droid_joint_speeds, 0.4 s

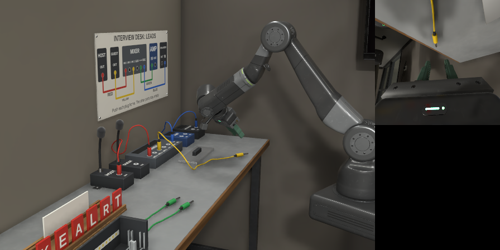R joints -21 49 78 -35 81 -42, 581 8 900, -14 -67 -73, 98 -21 1, 35. Torso joints 394. Base. Camera -569 1371 1342, 71 -67 -22, -68 -73 0

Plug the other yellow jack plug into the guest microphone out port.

[0.00, 0.07, 0.04, -0.04, -0.04, 0.06, 0.68, 0.000, 0.000, 0.000, 0.000]
